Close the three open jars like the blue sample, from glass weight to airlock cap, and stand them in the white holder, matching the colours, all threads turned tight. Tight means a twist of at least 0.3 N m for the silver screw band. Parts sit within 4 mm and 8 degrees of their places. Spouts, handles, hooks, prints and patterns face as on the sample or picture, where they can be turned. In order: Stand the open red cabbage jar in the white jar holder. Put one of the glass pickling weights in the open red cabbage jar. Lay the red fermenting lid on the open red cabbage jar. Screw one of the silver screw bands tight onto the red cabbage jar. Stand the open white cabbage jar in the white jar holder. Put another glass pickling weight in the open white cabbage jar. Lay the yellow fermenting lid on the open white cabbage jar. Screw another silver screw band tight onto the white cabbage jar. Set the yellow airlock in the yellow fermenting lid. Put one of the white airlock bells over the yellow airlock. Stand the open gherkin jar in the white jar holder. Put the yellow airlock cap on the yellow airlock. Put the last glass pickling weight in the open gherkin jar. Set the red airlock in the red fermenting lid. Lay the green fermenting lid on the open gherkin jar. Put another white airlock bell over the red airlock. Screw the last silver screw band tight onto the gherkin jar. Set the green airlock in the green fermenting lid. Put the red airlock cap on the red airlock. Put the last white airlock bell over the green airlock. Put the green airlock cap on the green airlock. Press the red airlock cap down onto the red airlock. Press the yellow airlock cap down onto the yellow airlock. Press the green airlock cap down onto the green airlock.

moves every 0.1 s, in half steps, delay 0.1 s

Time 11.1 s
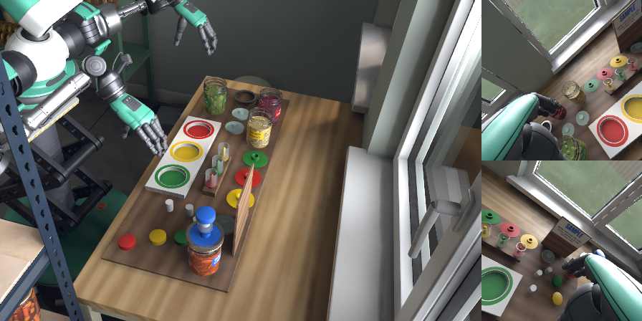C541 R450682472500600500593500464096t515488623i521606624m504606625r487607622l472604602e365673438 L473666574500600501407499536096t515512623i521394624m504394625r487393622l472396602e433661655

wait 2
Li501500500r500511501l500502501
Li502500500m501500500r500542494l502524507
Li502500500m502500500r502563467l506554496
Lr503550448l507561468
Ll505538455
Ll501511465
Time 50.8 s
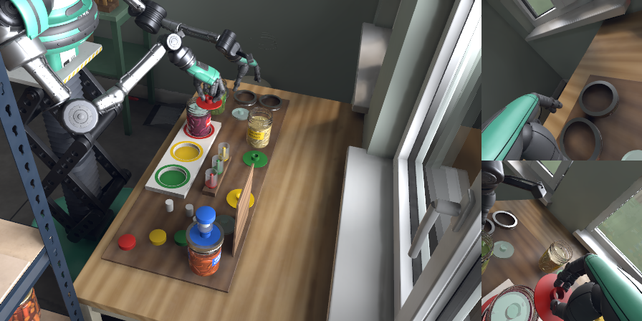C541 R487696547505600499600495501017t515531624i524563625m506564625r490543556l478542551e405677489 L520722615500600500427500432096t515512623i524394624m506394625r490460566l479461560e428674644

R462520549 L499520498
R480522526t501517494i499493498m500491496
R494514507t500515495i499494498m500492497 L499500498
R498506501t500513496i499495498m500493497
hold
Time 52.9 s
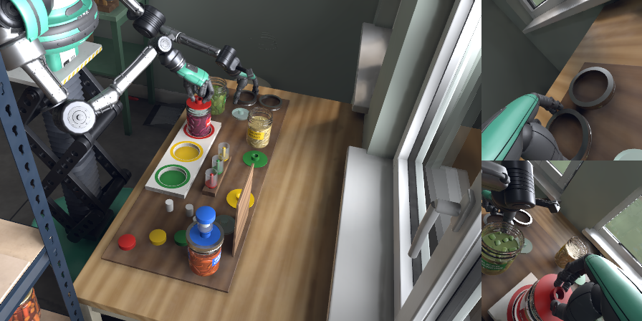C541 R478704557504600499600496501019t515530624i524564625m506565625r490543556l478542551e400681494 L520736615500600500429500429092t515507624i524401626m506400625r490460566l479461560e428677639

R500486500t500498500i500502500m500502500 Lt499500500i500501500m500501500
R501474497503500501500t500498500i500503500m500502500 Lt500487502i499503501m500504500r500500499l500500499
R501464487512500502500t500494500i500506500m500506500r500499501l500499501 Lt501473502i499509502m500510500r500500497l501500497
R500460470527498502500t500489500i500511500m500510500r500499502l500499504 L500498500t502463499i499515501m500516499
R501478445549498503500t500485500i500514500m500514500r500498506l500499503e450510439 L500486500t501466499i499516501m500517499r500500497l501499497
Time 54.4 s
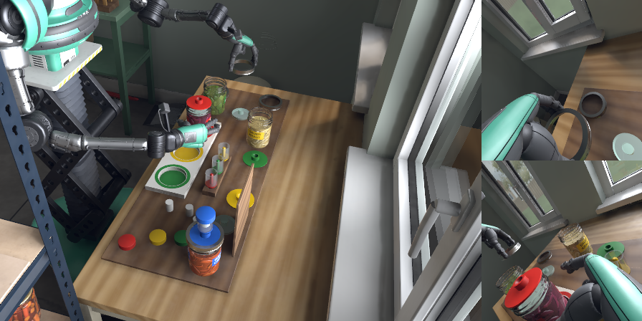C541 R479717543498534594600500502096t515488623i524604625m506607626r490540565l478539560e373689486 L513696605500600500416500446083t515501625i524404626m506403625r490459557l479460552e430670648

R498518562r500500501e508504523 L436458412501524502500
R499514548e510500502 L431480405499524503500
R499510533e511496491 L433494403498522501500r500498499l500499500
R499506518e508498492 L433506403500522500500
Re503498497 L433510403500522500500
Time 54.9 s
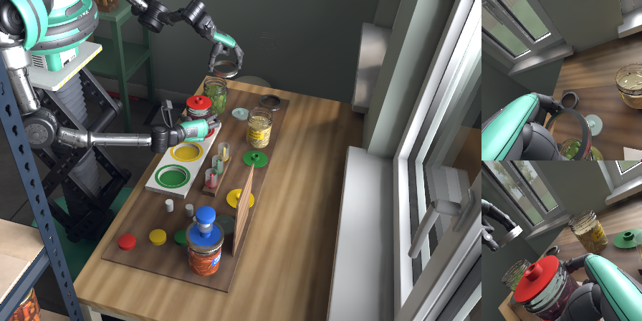C541 R478721556498531595600501502096t515488623i524604625m506607626r490540566l478539560e375690491 L497688583501600500407501464083t515501625i524404626m506403625r490457556l478458551e432672643

R501500502 L431518405499522503500
L435522408499520503500
L443534422500514500500e495518463
L457542440500510500500
L477542466
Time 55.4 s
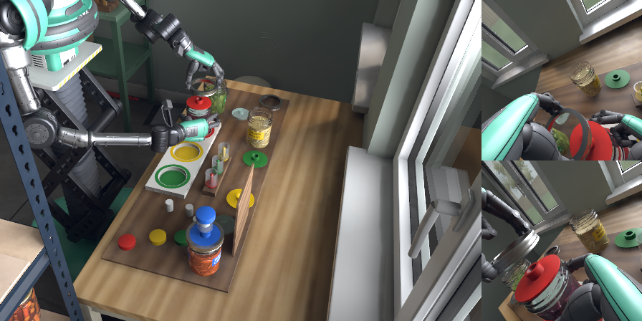C541 R478721556498532595600501502096t515488623i524604625m506607626r490540566l478539560e376690490 L480694561501600500402501480083t515501625i524404626m506403625r490457556l478458551e431677632

L493534488
L499520498
L498508501
hold
hold
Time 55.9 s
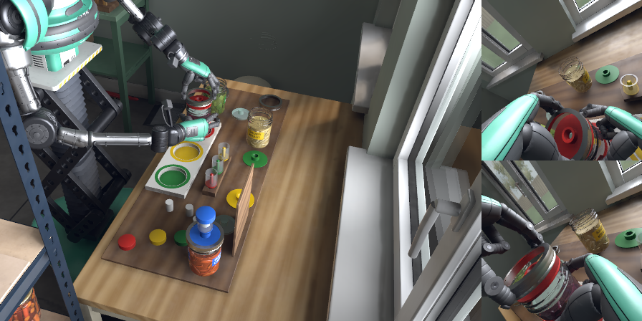C541 R478721557498532595600501502096t515488623i524604625m506607626r490540566l478539560e376690490 L478700558500600500402500481083t515501625i524404626m506403625r490457556l478458551e429679631

R499500498t500502501i500497501m500497500 L501498497t501466498i499518501m500519499
R501500497t500508502i500492501m500491500 Lt501465498
Rt500511501i500489500m500488499 L500500496
R501498497t500512500m500489499 L498500496
Rt500504500i500507498m500501500
Rt500507501i500503500m500497500r500500499l501500499
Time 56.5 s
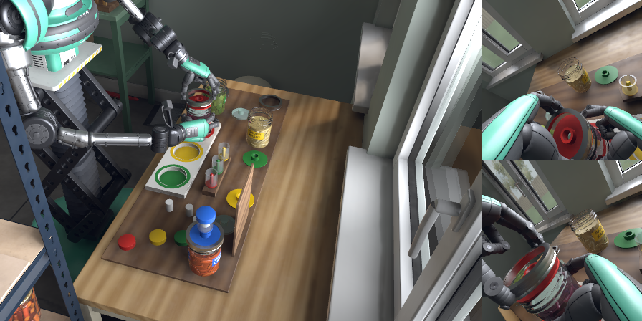C541 R478721556498532595600501502079t515499625i524592626m506594625r490540566l478539560e376690490 L478700557500600500402500481083t515501625i524404626m506403625r490457556l478458551e429679630

Rt501521501i499494502m500491500r500500497l501500497
Rt502534498i499483502m500483498
Rt502533498i499486502m500485499r500500497l501500497 L502500499
Rt502534496i499486500m500482498r500500497l501500497
Rr500500497
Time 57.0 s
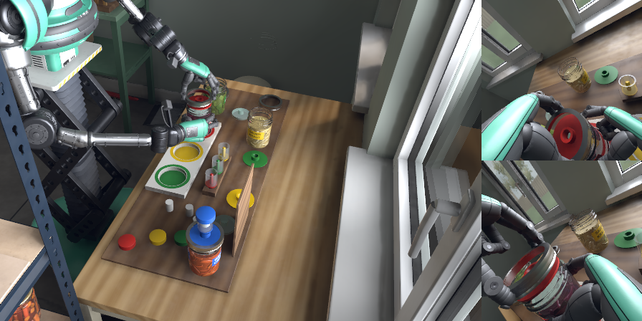C541 R478721556498532595600501502074t515504625i523593627m506593625r490540563l479539557e376690490 L478700557500600500402500481083t515501625i524404626m506403625r490457556l478458551e429679630

Rr500500497l500500498
Rr500501497l500500498
hold
Rr500501498l500501498
L498508501
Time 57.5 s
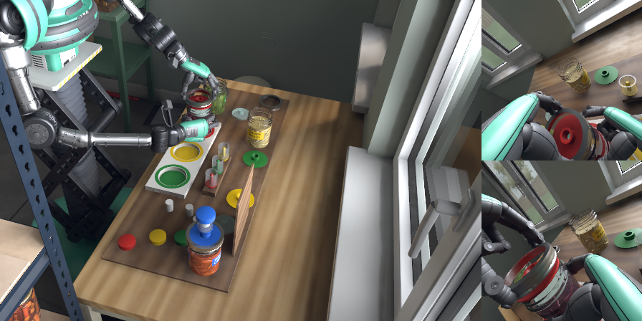C541 R478721556498532595600501502074t515504625i523593626m506592625r490540559l479539553e376690490 L478700557500600500402500481083t515501625i524404626m506403625r490457556l478458551e429679630

L498514501
Rt501534496r499501499l500501499 L498518501
L500516500
L499512498
Rr500502499l500501500
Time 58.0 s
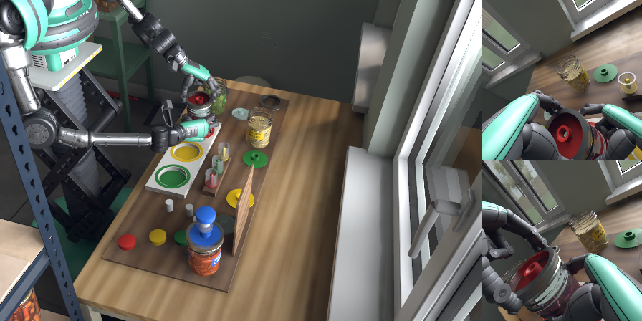C541 R478721556498532595600501502074t515504625i523593626m506592625r490541557l478541551e376690490 L478703557500600500402500481083t515501625i524404626m506404625r490457556l478458551e428680630

hold
hold
L500500500t502464498i498518501
L500492500
L500484500
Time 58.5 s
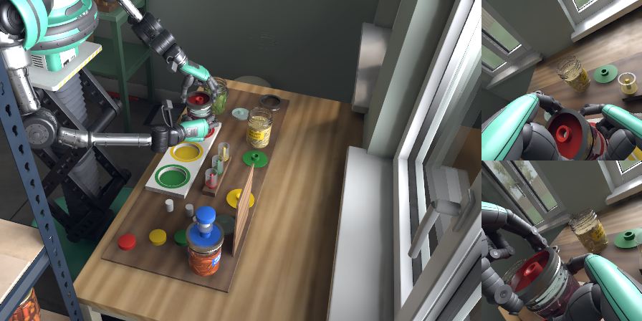C541 R478721556498532595600501502074t515504625i523593626m506593625r490543556l478542551e376690490 L478703557501600500402501481083t515501625i524404626m506404625r490457556l478458551e428680630

L500480500
R500500500 L500486500
hold
hold
hold
L500508500
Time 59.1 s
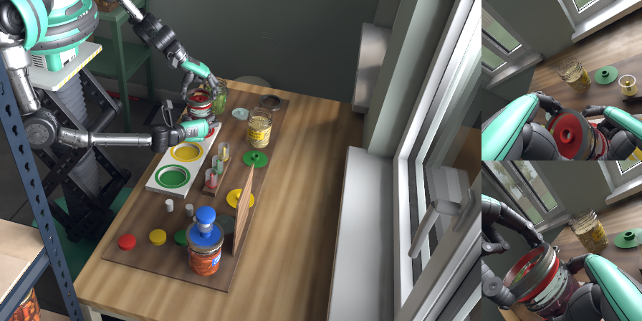C541 R478721556498532595600501502074t515504625i523593626m506592625r490543556l478542551e376690490 L478700557500600500402500481083t515501625i524404626m506404625r490457556l478458551e429680630

L501516502
L501520502
L500518500
hold
L500504500
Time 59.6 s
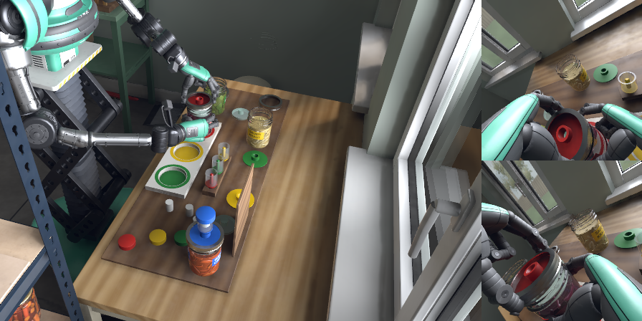C541 R478721556498532595600501502074t515504625i523593626m506592625r490543556l478542551e376690490 L478703557500600500402500481083t515501625i524404626m506404625r490457556l478458551e428680630

L500504500
hold
L500504500500504500500
L500504500500522500500e503490527
L498504501499544503500
L496500502499570503500
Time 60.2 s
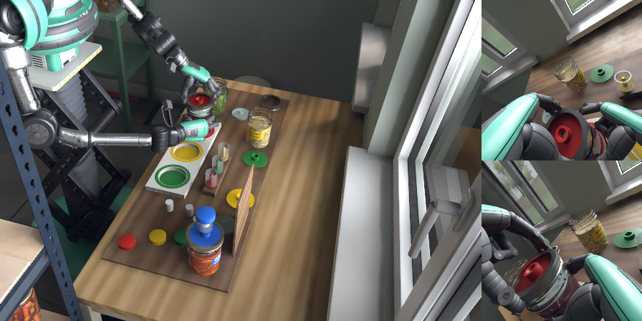C541 R478721556498532595600501502074t515504625i523593626m506592625r490543556l478542551e376690490 L479704557501600500400501491083t516501625i524404626m505403625r490457556l478458551e428679632

L496500502500588500500
L496502502500606500500e509440592
L497502503498614501500
L497502503498616501500
L500500504498616501500
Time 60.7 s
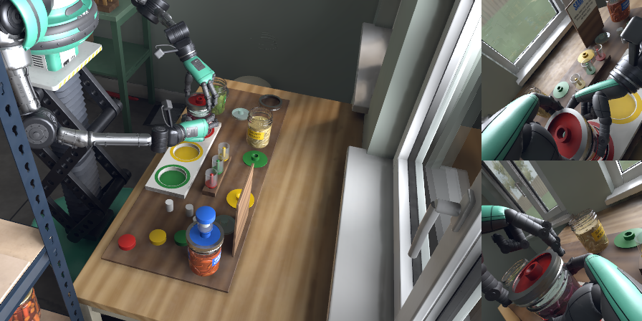C541 R478721556498532595600501502074t515504625i523593626m506592625r490543556l478542551e376690490 L478705558500600500427500568083t516501625i524404625m505403625r490457556l478458551e430668652

L500500504498614501500
L502500504498614501500t500464498
L502502504500616500500
L503502503500618500500
L503500501501612502500
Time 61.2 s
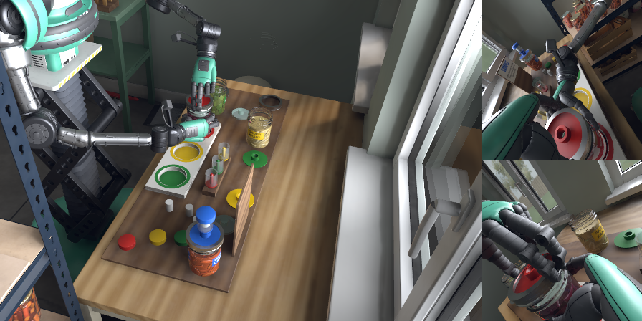C541 R478721556498532595600501502074t515504625i523593626m506592625r490543556l478542551e376690490 L478705558501600500518499598083t516501625i524404625m505403625r490457556l478458551e438658653

L503500501501604502500
L503500501500584500500
L503500501500564500500
L500500500500538500500
hold
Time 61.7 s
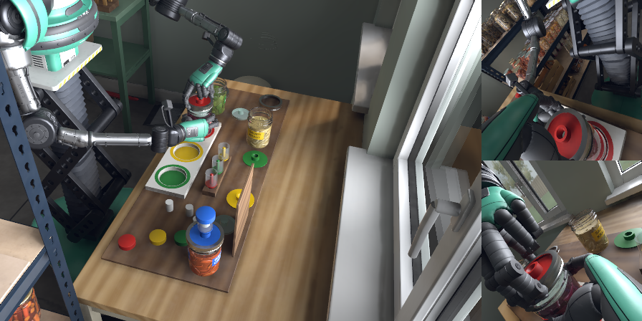C541 R478721556498532595600501502074t515504625i523593626m506592625r490543556l478542551e376690490 L479705559500600500580500560083t516501625i524404626m505403625r490457556l478458551e449657636

hold
L500498500t500469499i499515501m501516499
Lt500487501i500506501m500507500
Lt500501500i500499500m500499500
Rt500533496i500487501m499482498 L500500500t500501500
Lt500501500i500499500m500499500
L500500500500496500500t500501500i500498500m500498500
L500498500501480502500t500504500i500497500m500496500
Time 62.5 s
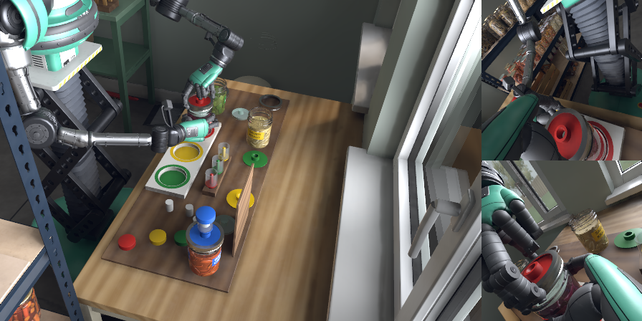C541 R478721556498532595600501502074t515504625i524593626m506592625r490543556l478542551e376690490 L479705559500600500581500558088t516504624i524401625m505401625r490457556l478458551e450657634

L500498500501456502500t500507499i500494499m501493500r500501502l500500503
L499498503500430500500m501495500r500502506l501502505
L496500502500412500500r500502504l501502506
L498498501500396500500r500502506l500501503
L497498499500386500500r500501505l500500502
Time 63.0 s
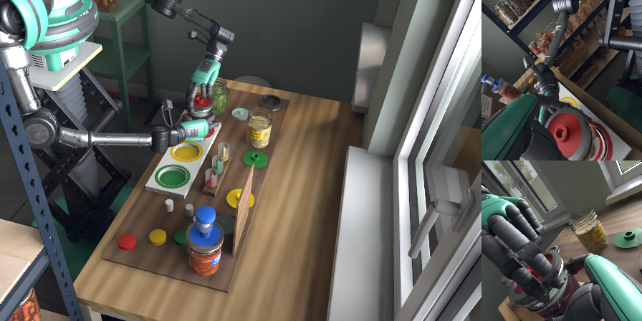C541 R478721556498532595600501502074t515504625i524593626m506592625r490543556l478542551e376690490 L479705559499600501541500591096t515510624i524395624m506394625r490459561l478460556e444659644

L497498497499384498500l500500502
L497498497499386498500r500500502e450520536
L497498497497388499500r500500501
L497500497500386500500l501501501
L498500494500384500500e470562456
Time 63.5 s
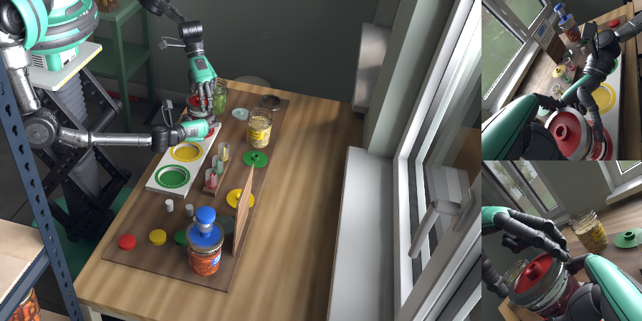C541 R478721556498532595600501502074t515504625i524593626m506592625r490543556l478542551e376690490 L478705558499600500445500584096t515511623i524395624m506394625r490460566l478460559e432662656

L499500494501382497500
L500500496501388497500
L501498497502398499500
L501500497503416501500
L501500497503436501500
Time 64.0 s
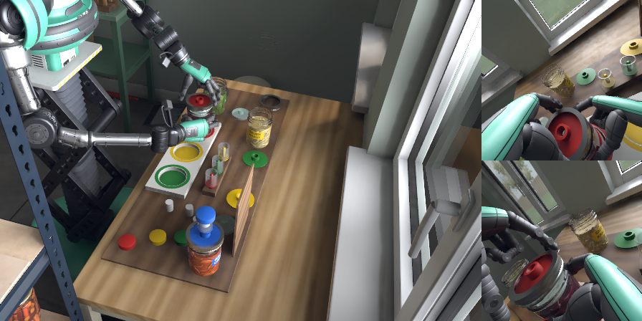C541 R478721556498532595600501502074t515504625i524593626m506592625r490543556l478542551e376690490 L478704557500600498400500504096t515511623i524395624m506394625r490460566l479461559e426677640

L499500498503462501500
hold
L498500501502498499500
hold
L500500500
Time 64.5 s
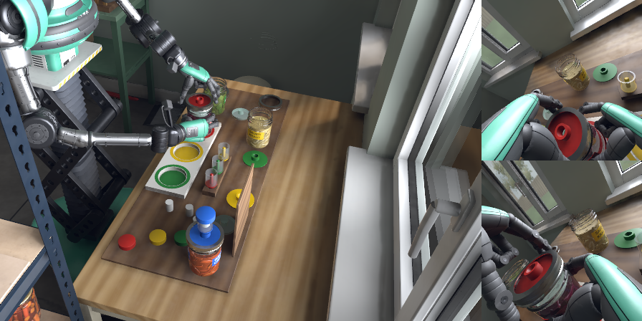C541 R478721556498532595600501502074t515504625i524593626m506592625r490543556l478542551e376690490 L478704557500600499402500481096t515511623i524395624m506394625r490460566l479461559e426681630

Lt500499500i500504501m500502500
L504500498t500493501i500511501m500507500
L506502499t499488501i500508501m500512500
Lt499493500i499500500m500511500
Lt500498500m501500500
Lt500491502i499507501m500504501r500500499
Lt501477502i500515501m500511500r500500497l500500498
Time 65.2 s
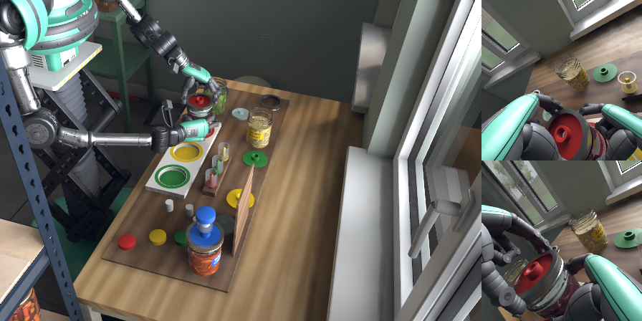C541 R478721556498532595600501502074t515504625i524593626m506592625r490543556l478542551e376690490 L479705557500600499402500481088t515504624i523400625m506402625r490460566l479461559e426681630

Lt501466500i499519501m500518499l501500497
Lt501466499i499517501r500500497
L500500500500516500500t501466499i499517501m500517499r500500497l501499497
L500500500500538500500r500500497e507484543
L498500501500566500500r500500497l500500498
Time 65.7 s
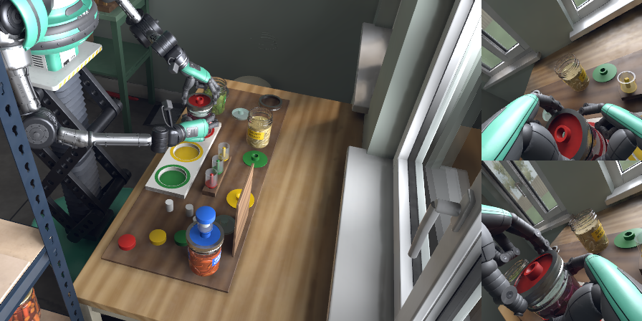C541 R478721556498532595600501502074t515504625i524593626m506592625r490543556l478542551e376690490 L479705557500600499401500485083t516501625i524404625m506403625r490460562l479461556e426681631

L499500503500586500500r500499497l500500498
L499502503500604500500
L497502503500614500500i498517501r500499498l500499498
L498502505498616501500
L500502504498614501500
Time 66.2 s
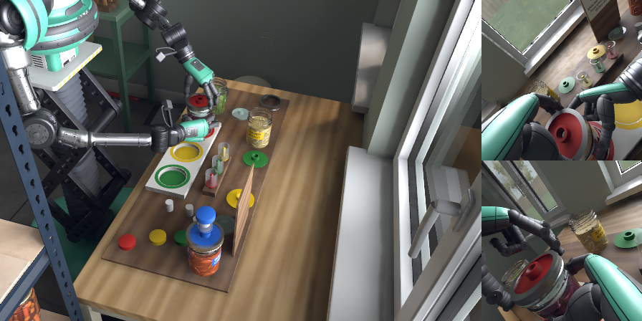C541 R478721556498532595600501502074t515504625i524593626m506592625r490543556l478542551e376690490 L478705557500600501418499558083t516501625i524404625m506403625r490459558l479460553e428670650

L502502504498614501500t500467499r499499499l500499499
L503502503498614501500
L504500505498616501500
L503502503500618500500r500499499
L505500502500614500500
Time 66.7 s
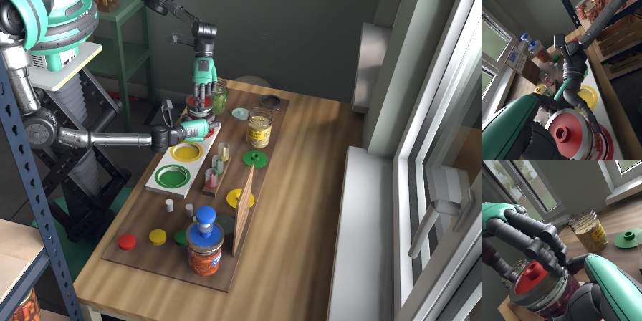C541 R478721556498532595600501502074t515504625i524593626m506592625r490543556l478542551e376690490 L478705558500600500494500600083t516501625i524404625m506403625r490458557l478458551e437660652

L504500500501604502500
L504500500501588502500
L503500501500568500500
L503500501500544500500
hold
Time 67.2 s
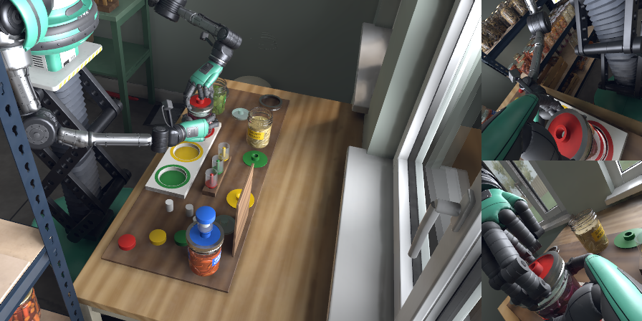C541 R479721556498532595600501502074t515504625i524593626m506593625r490543556l478542551e376690490 L479706558500600500573500568083t516501625i524404625m506403625r490458556l478458551e448658636

Lt499467498i499518501m501517499
hold
Lt498469499i499517501
Lt499485501i499508501m500508500
L500498500t501500500i499500500m499500500
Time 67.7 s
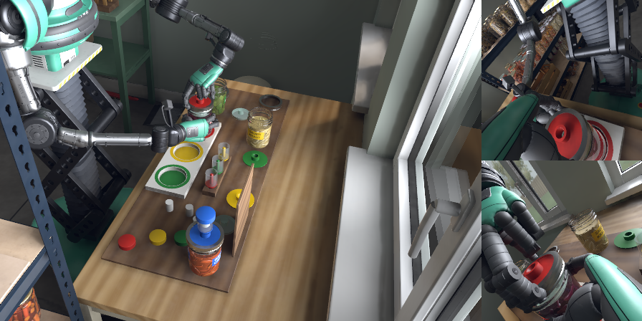C541 R479721556498532595600501502074t515504625i524593626m506593625r490543556l478542551e376690490 L479706559500600500581500558083t515501625i524404625m506403625r490458556l478458551e449658633

Lt501501500i499499500m499499500
Lt501502500i500499500m500499500
L500500500t501502500i500499500m500499500
Lt500503500i500497500m500498500
L500500500500488500500t499506499i500493499m500494500r500502503l500501503
L500500500500466500500t499506499i500495499r500502506
L498500501500440500500i500498500m501497500r500502506l501502506
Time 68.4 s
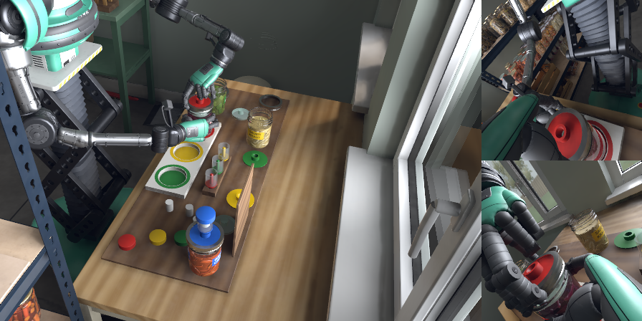C541 R479721556498532595600501502074t515504625i524593626m506593625r490543556l478542551e376690490 L479706559500600500581500558092t516506625i524399625m506399625r490458556l478458551e449658634

L498498501500418500500r500500503
L498498501500402500500r500500502l500500503e455502578
L498498501500390500500r500500502l500500502
L496500500500384500500r500500502
L495500498497386499500r500500502e445518545
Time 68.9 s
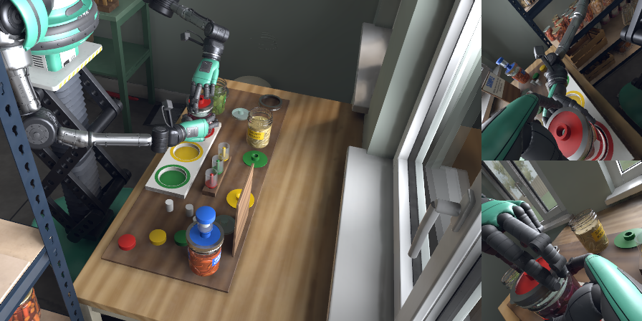C541 R479721556498532595600501502074t515504625i524593626m506593625r490543556l478542551e376690490 L479706559500600501519499598096t515511623i524395625m507395625r490460563l478460558e440659650

L494500496497386499500r500500502l501500501e447538518
L497498497500384500500
L498498496500382500500
L500498496499380498500
L500500496501384497500
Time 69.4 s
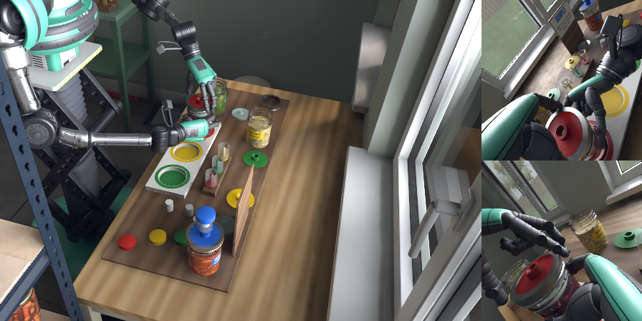C541 R479721556498532595600501502074t515504625i524593626m506593625r490543556l478542551e376690490 L478705558499600500427499569096t515511623i524395625m507395625r490460566l479461560e429668653

L498500496502394499500
L498500496503410501500
L499500498503430501500
L499500498503454501500
hold
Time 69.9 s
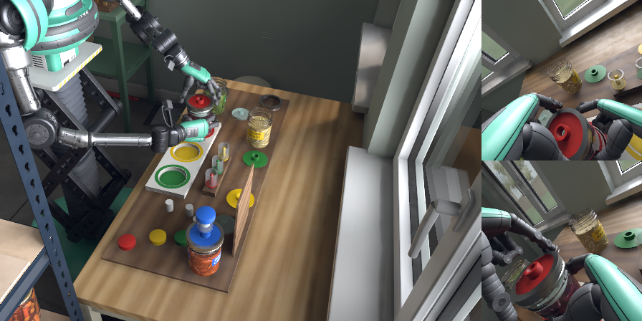C541 R479721556498532595600501502074t515504625i524593626m506593625r490543556l478542551e376690490 L479705557500600498400500491096t515511623i524395625m507395625r490460566l479461560e425681633

L500500500502494499500
hold
hold
L499500498t500495501i500505501m500506500
L501500497t500490501i500511501m500512500
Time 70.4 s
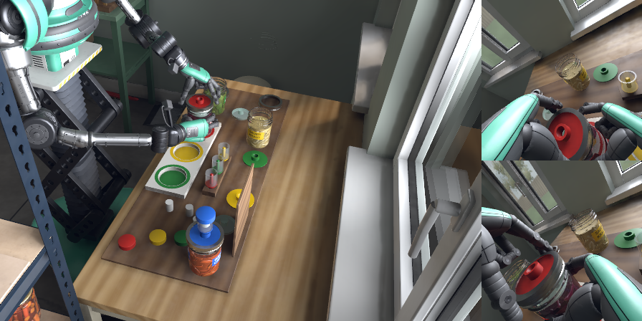C541 R479721556498532595600501502074t515504625i524593626m506593625r490543556l478542551e376690490 L479705557500600499402500481096t515511624i524395625m507395625r490460566l479461560e425682630

Lt500488500i500512500m500512500
Lt500494502i500501501m500501501
Lt500484503i499504502m500505501r500500497l500500498
Lt501471502i499512503m500512501
Lt501469500i499515502m500515499r500500497l500500497
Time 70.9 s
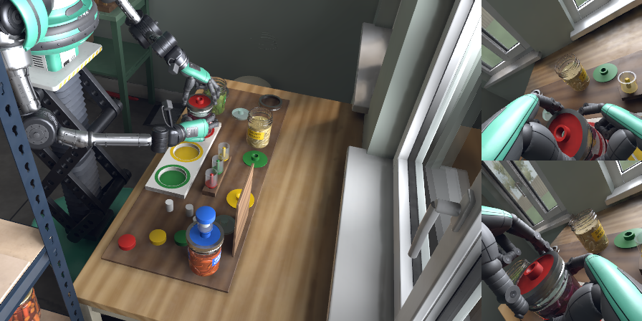C541 R478721556498532595600501502074t515504625i524593626m506593625r490543556l478542551e376690490 L479705557500600499402500481085t515501626i524402626m506401626r490460564l479461558e425682630

L500502500500504500500i498516502m500516500r500500497
L501502502500520500500r500500497l501499498
L499502503500542500500r500500497l501499498
L499502503500566500500r500500497l500499498
L499502503500586500500
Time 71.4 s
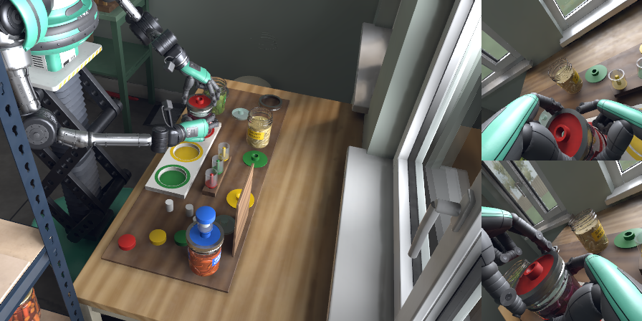C541 R478721556498532595600501502074t515504625i524593626m506593625r490543556l478542551e376690490 L479705557500600499400500500083t516500626i524403627m506402626r490460560l479460555e425680634

L499502503500600500500r500499497l500500498e512444589
L499502503500610500500
L500502504500614500500t499470500i499515502l500499498
L500502504500614500500
L502502504498614501500r499499499l500499499
